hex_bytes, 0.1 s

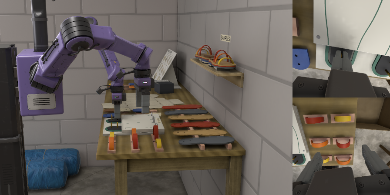R -16 348 1407, 0 100 1, 23 0 -97, 94. L -146 481 1757, 0 100 0, 8 0 -100, 4. Base. Camera 520, 0 21 98, 100 0 0

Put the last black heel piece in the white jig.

8008008008008008000007FB80280B8027E3801D5A800800800
